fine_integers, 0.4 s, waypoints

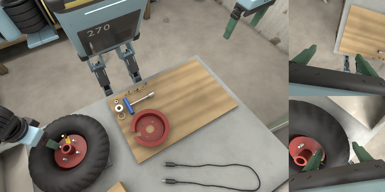R 385 -393 77, 1 1 -100, -69 -72 -2, 83. L 420 349 245, 0 0 -100, 0 -100 0, 110. Base. Camera 675 -144 620, -44 21 -87, 48 87 -3
38523,-39276,7710,-28986,11717,-63,8335,42019,34933,24512,-31415,-18,7,11000,0,0,0

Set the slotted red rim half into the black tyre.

38809,-38326,12129,-29178,11218,-58,8335,42009,34937,24483,-31415,-18,12,11000,0,0,0
